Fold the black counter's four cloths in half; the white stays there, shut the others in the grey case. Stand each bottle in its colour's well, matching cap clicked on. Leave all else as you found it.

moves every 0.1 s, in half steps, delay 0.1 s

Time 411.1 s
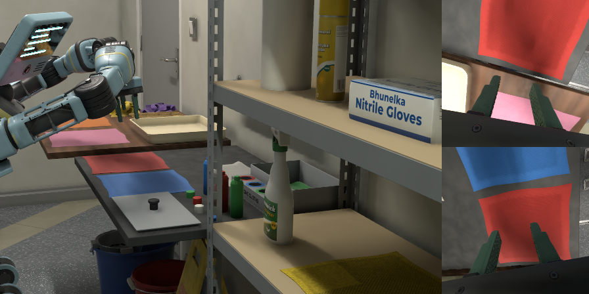C513 R426603796513599505407514465043e414572720 L409603840513599505407514465043e343574881

R502540499498500504500 L504540499498500504500
R502578496498500507500 L507578497498500507500
R506594495497500510500 L510594497497500510500
R505586496497500510500 L507584497496500508500
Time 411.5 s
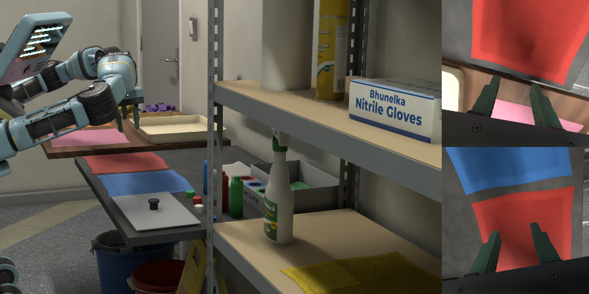C513 R427616795508600503407509464043e417579719 L411616840509600504407509465043e345581882

R500576497496500508500e510534497 L505574496496500508500
R500568497496500508500e508530494 L503566498496500508500
R499558498499500508500 L503560498496500508500
R499554498498500507500 L502552499496500508500
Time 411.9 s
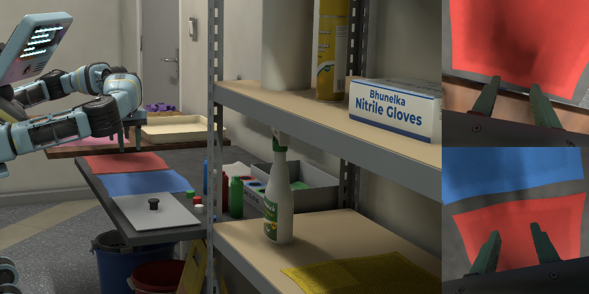C513 R427631795502600501407502464043e419587718 L411631839502600501407503465043e347588883

R500544500498500504500 L500544500
R500538500 L500540500500500503500
R500532500 L500532500
R500526500 L500526500
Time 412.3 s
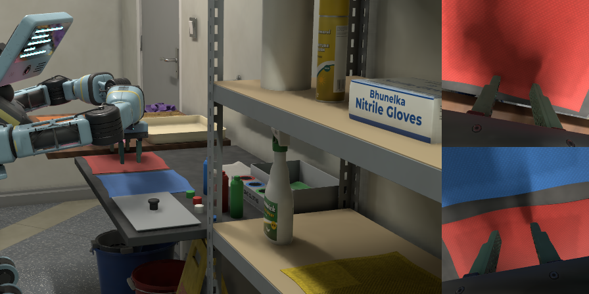C513 R427640795500600500407500464043e420592718 L411639839500600500406500465043e348593883

R500520500 L500520500
R500516500 L500516500e498500501
R500512500 L500510500
R500508500 L500506500
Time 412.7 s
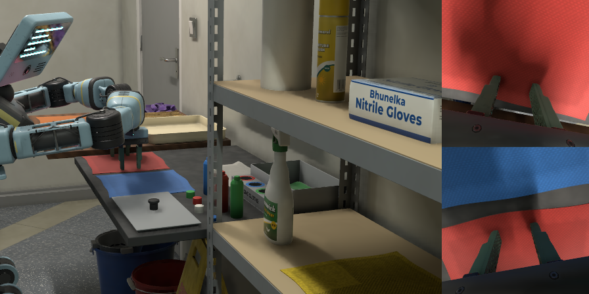C513 R426643795500600500407500464043e420594718 L411642839500600500406500465043e348593883

hold
L500506500
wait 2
R500504500500500500490 L500506500500500500490
R500504500500500500490 L500506500500500500490
R500504500500500500497 L500506500500500500497
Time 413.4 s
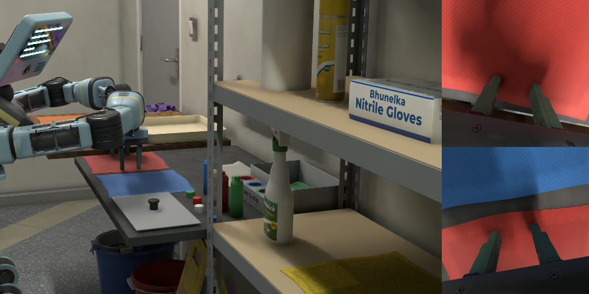C513 R426643794500600500407500464034e420594718 L411643839500600500406500465035e348593883

R503504500500500500504
R500504500500500500494 L500506500500500500494
R500504500
hold
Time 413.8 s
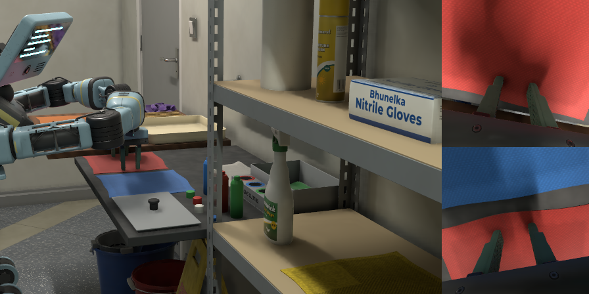C513 R426643794500600500407500464031e420594718 L411643839500600500406500465031e348593883

hold
R503504500500500500494 L501506502500500500494
hold
R503504500500500500494 L501506502500500500493
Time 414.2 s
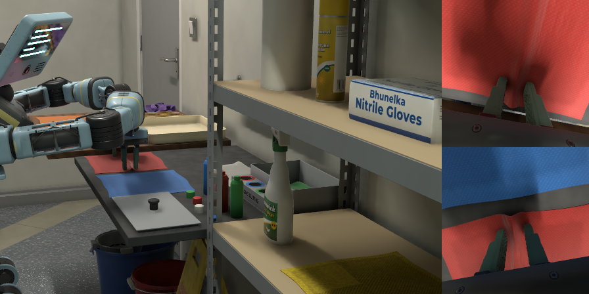C513 R426643794500600500407500464025e420594718 L411643839500600500406500465026e348593884

hold
R500504500500500500494 L501506502500500500495
hold
hold
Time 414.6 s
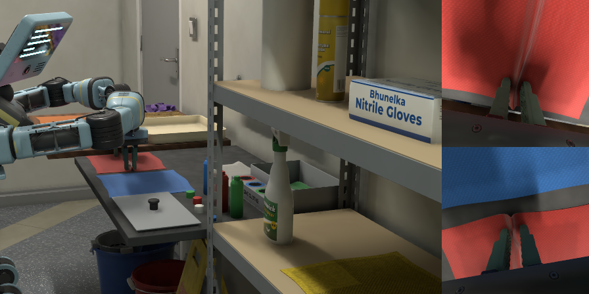C513 R426643794500600500407500464014e420594718 L411643839500600500406500465016e348593884

R503504500498500501495 L501506502501500502494
hold
hold
hold
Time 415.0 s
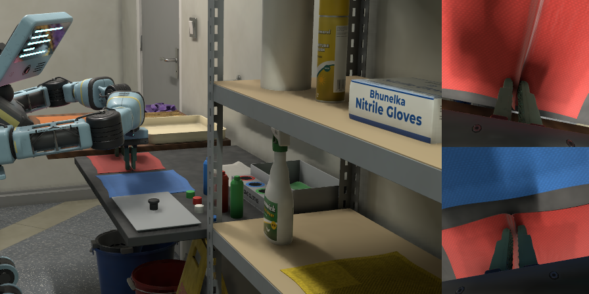C513 R426643794500600500407500464009e420594718 L411643839500600500406500465010e348593883

R500504500500500500497 L501506502500500500497
hold
R500504500500500500504 L500506500500500500503
hold
R500504500500500500495 L500506500500500500495
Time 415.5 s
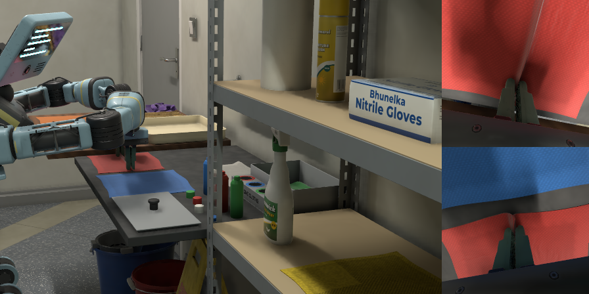C513 R426643795500600500407500464005e420594718 L411643839500600500406500465005e348593883

hold
hold
hold
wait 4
R500494500 L500496500
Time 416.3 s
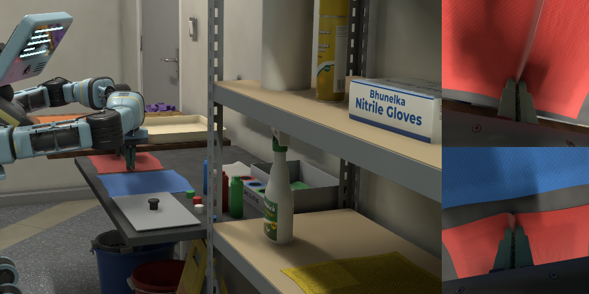C513 R426643795500600500407500464003e420594718 L411643839501600500406500465003e348593884

R500484500 L500486500
R500474500 L500478500
R500472500 L500472500
R500472500 L500472500
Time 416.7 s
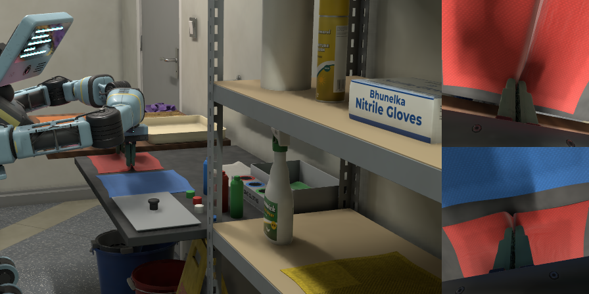C513 R426639795500600500407500464003e420592718 L411638839500600500406500465003e348591883

R500472500 L500472500
R500470500e496478501 L500470500
R500468500 L500468500
R500468500500500497500 L500468500502500499500
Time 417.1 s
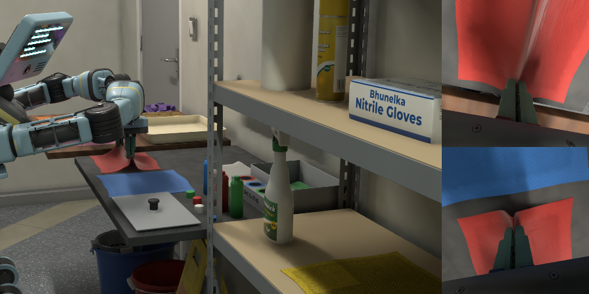C513 R427632795500600500407500464003e419588719 L411632839500600500406500465003e348588882

R502468499501500494500 L501470502502500496500
R503464500502500493500 L501466502502500493500
R500464500502500493500 L498462501504500492500
R500462500502500493500 L498462501502500493500
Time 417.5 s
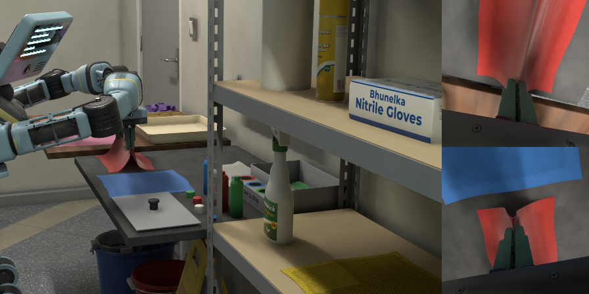C513 R427625795504600501407505464003e418584718 L411625839504600502406505465003e347585882

R503460500502500493500 L500462500502500493500
R503460500502500493500 L500460500502500493500
R503460500504500492500 L500460500504500492500
R503460500504500492500 L500458500504500492500
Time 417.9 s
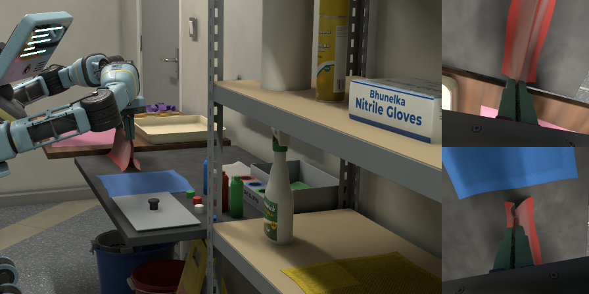C513 R427616795510599504407510464003e417580718 L411616839510599503407510465003e346581882

R503458500504500489500e491470492 L501458502505500491500
R503458500504500489500 L501456502504500489500
R503456500504500489500 L500456500504500489500
R503456500504500489500 L500456500504500489500
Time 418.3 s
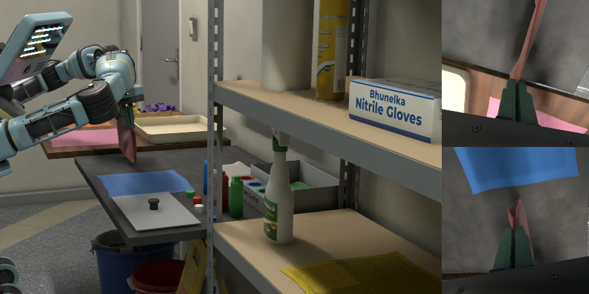C513 R428607795517598507408518465003e415574717 L412607839517598506408518465003e344577881

R501454502504500489500 L501456502504500489500
R503454500504502489500 L501454502504500489500
R503456500504502489500 L500456500504500489500
R503472500502500493500 L500472500
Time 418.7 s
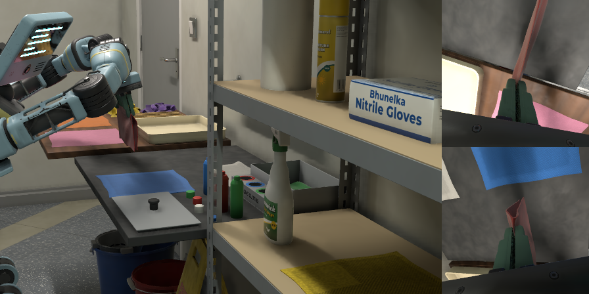C513 R428597795525596510410526466003e413569717 L412597839525596509410526466003e343572881

hold
L501500502
hold
hold
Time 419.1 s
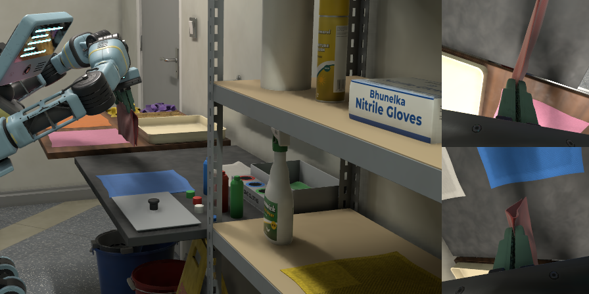C513 R429596795526596510410527466003e413568717 L412596839525596509410527466003e342572881

L500500500
hold
B504499497
B513496491
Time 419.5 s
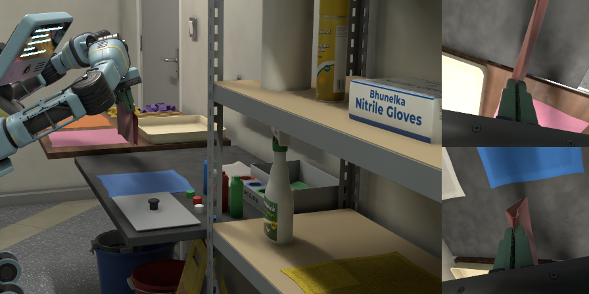C513 R429596795526596510410527466003e413568717 L412596839526596509410527466003e343572880

B524492482
B536487474
B545484467
B552481461
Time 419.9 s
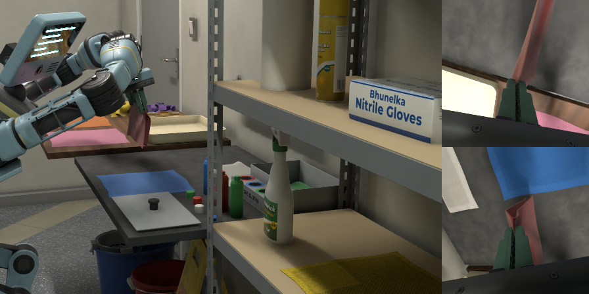C513 R446596785526596508408528473003e425568709 L433596831526596507408527473003e367572877

R502500499 B557479457
B561477455
B562477454
L502500499502500499500 B560478455
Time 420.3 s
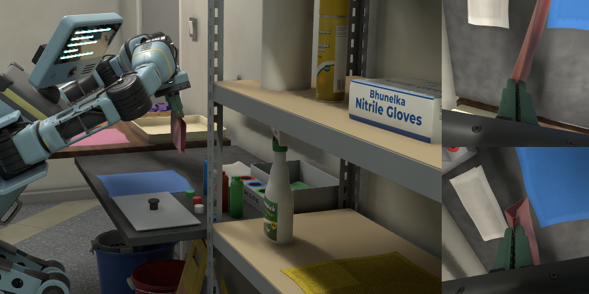C513 R477596764527596504405527485003e446568691 L470596811527596504405527485003e410572865

B556479457
B551481462
L497498500500500500500 B543485468
B534489475
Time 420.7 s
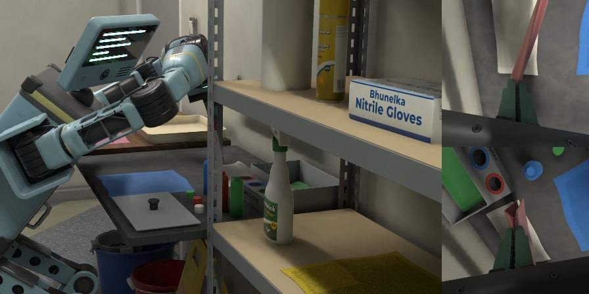C513 R501596742527596501404527496003e461568673 L500596789527596501404527496003e447572850

B523492482
B512496491
hold
hold
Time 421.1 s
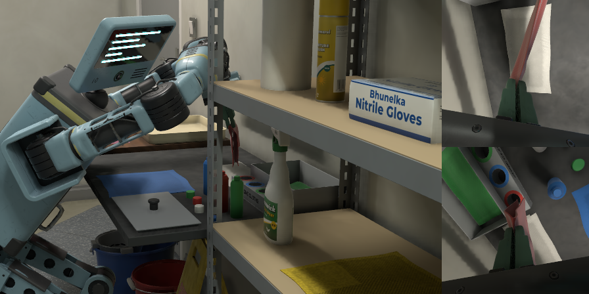C513 R508596735527596500404527500003e466568668 L507596782527596500404527500003e457572845

hold
hold
hold
hold
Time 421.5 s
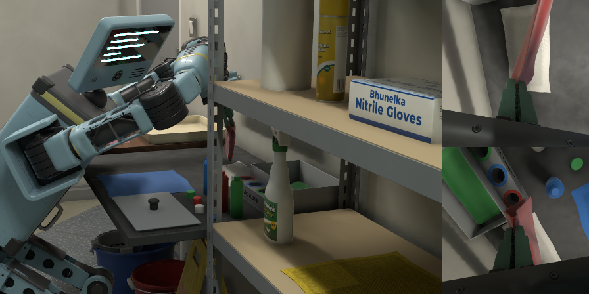C513 R507596736527596500404527499003e465568668 L507596783527596500404527500003e456572846

hold
hold
hold
hold
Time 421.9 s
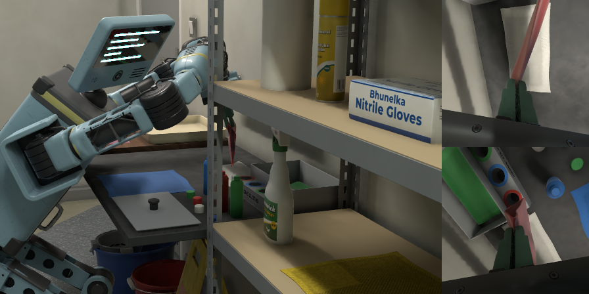C513 R507596736527596500404527499003e465568668 L507596783527596500404527500003e456572845

hold
hold
hold
hold
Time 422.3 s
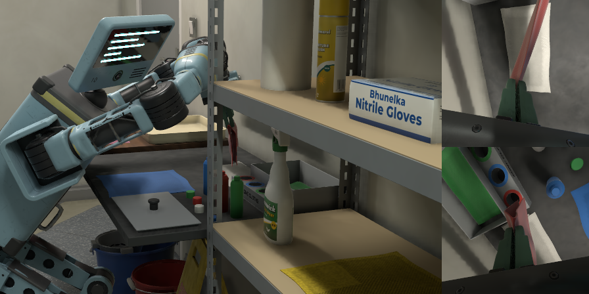C513 R507596736527596500404527499003e465568668 L507596783527596500404527500003e456572845

hold
hold
hold
hold
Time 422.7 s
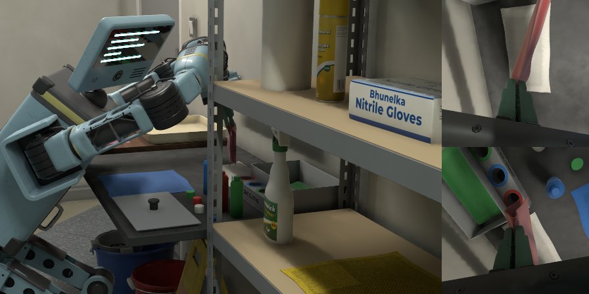C513 R507596736527596500404527499003e465568668 L507596783527596500404527500003e456572845

hold
hold
hold
hold
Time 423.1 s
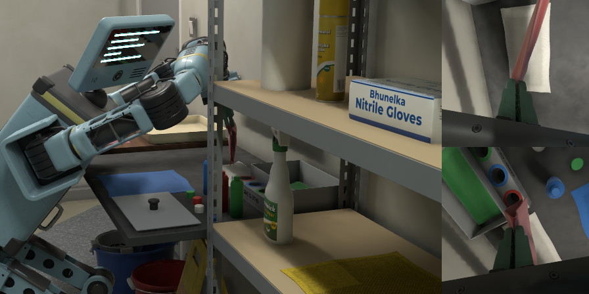C513 R507596736527596500404527499003e465568668 L507596783527596500404527500003e456572845

hold
hold
hold
hold
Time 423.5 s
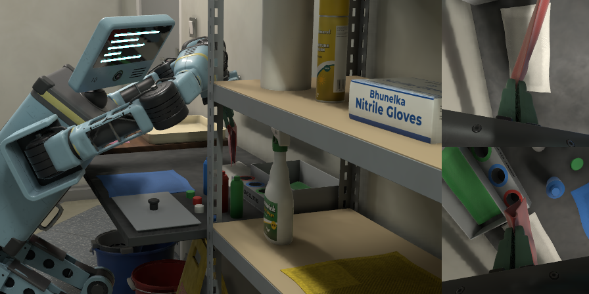C513 R507596736527596500404527499003e465568668 L507596783527596500404527500003e456572845

hold
hold
hold
hold
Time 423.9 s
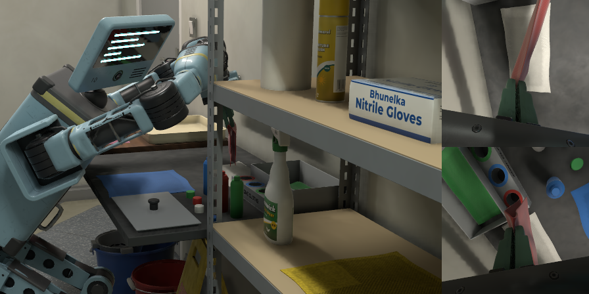C513 R507596736527596500404527499003e465568668 L507596783527596500404527500003e456572845

hold
hold
hold
hold
hold
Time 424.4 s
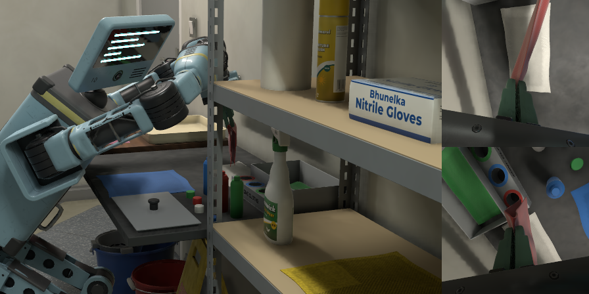C513 R507596736527596500404527499003e465568668 L507596783527596500404527500003e456572845

R521498481497496500500 L513498482500496500500
R541496465496492498500 L527496463500492497500
R551498454496490498500 L534498453502490496500
R549498456494490499500 L533496455500490497500
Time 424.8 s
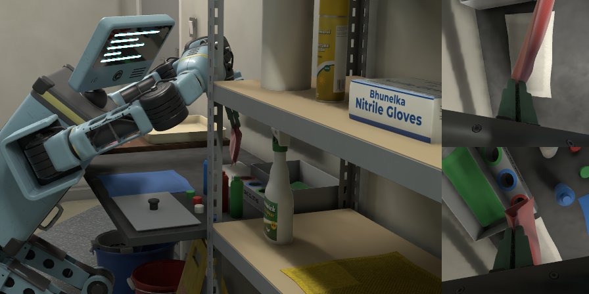C513 R514595730528596499404528494003e466569666 L512595776528596502404529495003e460570838

R546496458494490499500 L530496458500490497500
R544496459494492499500 L529498459500490497500
R543498458496492498500 L526498459500490497500
R542498459496490498500 L526498459500490497500
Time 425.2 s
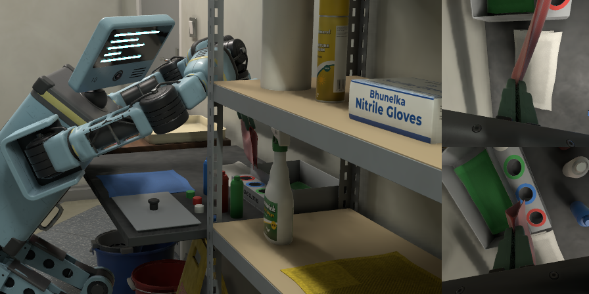C513 R524595721528596498405528486003e466571664 L518595767529595504405530488003e463569827

R539500459494490499500 L523498458500490497500
R537500460493490498500 L522498460500490497500
R536500458493492498500e496494495 L520500458499492496500
R538500457493492498500 L519500454496492495500
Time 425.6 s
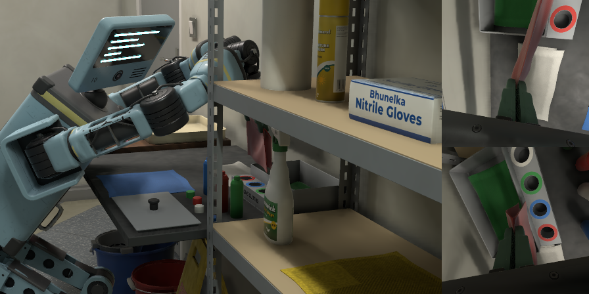C513 R532595712529596496406528478003e466571663 L523595758531595506407531481003e465568816

R538498454492492499500 L520500451496492495500
R539500453492492499500 L520500451496492495500
R538502454493492498500 L520502451495492497500
R537502453492494496500 L521502453495492497500
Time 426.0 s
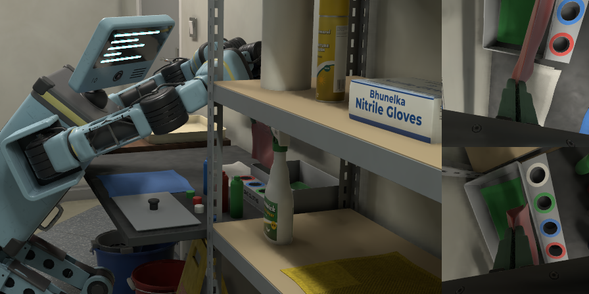C513 R540595702530595493408527471003e466571664 L527595748533594505409533474003e466568804

R535502454490494497500 L519502454495492497500
R532502459492492499500 L516502456496492495500
R528504465492492499500 L517502463496492495500
R523504468492494496500 L513502469496494495500
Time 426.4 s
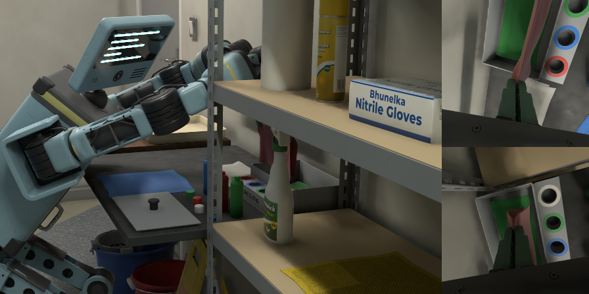C513 R547595693531594489410526465003e467572666 L531595738535593504412535468003e465569793

R517504479492494496500 L510504477495494497500
R510504484492494499500 L507506487495492497500
R505510493494496502500 L505510493494494499500
R500518497497498502500 L502518496494500505500
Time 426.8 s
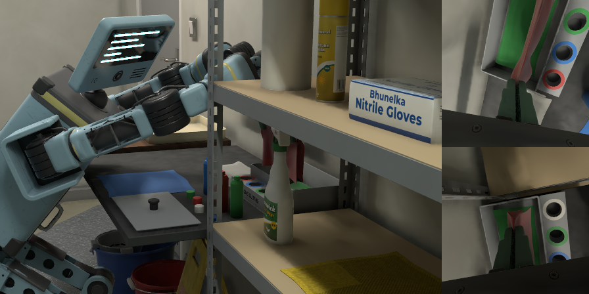C513 R549596690532593486412525460003e467573666 L532596734537593502414535463003e465570789

R499526498498500504500 L500524500495502509500
R499530498498502504500 L500530500496500508500
R497532500497502505500 L497534500498500507500
R496536498496502508500 L494536499501500507500
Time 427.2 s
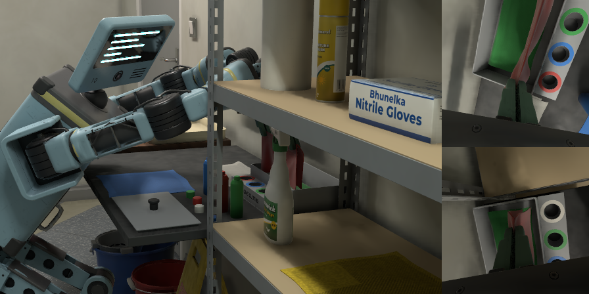C513 R549602690529594484411521461003e468576665 L532603734532595498412529463003e466574791

R493538498497502510500e502510499 L492536499503500507500
R492540496496502508500 L489540499505500506500
R492536496496502508500 L490538500505500506500
R495534497496502508500 L496532501505500506500
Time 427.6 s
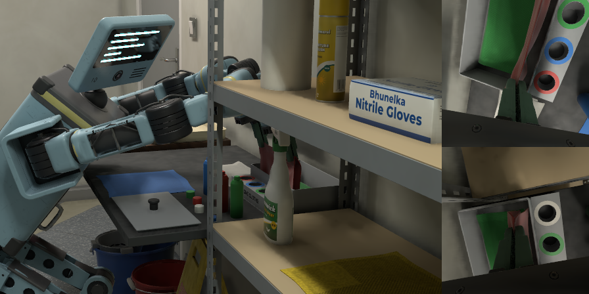C513 R547611689523595481409514462003e469578665 L530611733527596501410526464003e468577791

R503524500500500503500 L502524503504500502500
R510518503500500497500 L509518505503500498500
R518514506501498494500 L517514509503500495500
R523516507502498493500 L523514510502500493500
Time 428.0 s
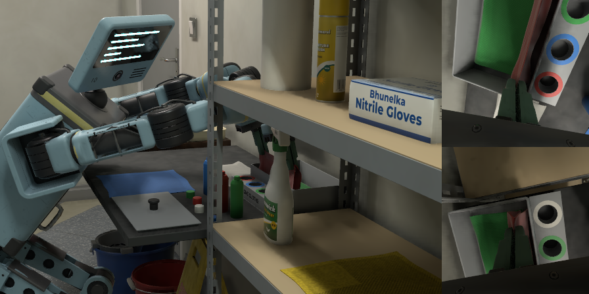C513 R549615690523595481409515461003e470581666 L532615734528596504410527465003e468579791

R527516509503498490500 L526518510501498492500
R529518510503496488500 L527520512501498489500
R529520510504496486500 L528520513500498487500
R530524509504496486500 L530522512500500487500
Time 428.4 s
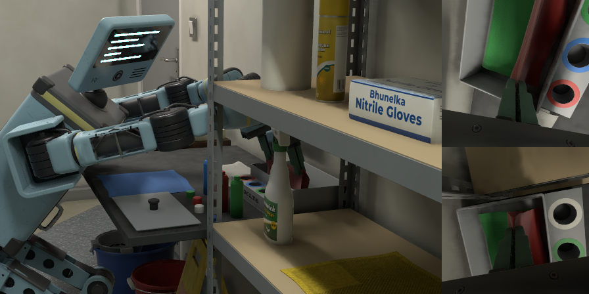C513 R555619692531594485411523460003e471584666 L538619736535594504413534464003e469581793

R532524511504496486500 L531524513500500487500
R532524511504496486500 L531524513498498488500
R530522509504496486500 L530524512497498490500
R530524509504498486500 L529524510497498493500
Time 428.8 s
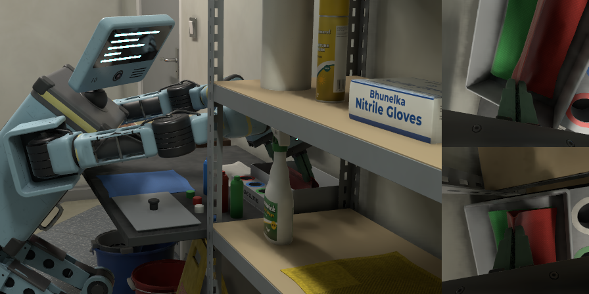C513 R561624694540591489415532458003e471588666 L544624739542591503416540463003e471585795

R529526510506498488500 L529526510497498493500
R527526509504496489500 L529526510497500493500
R525524508503496488500 L526524510497500493500
R525522508503496488500 L523522510497498493500
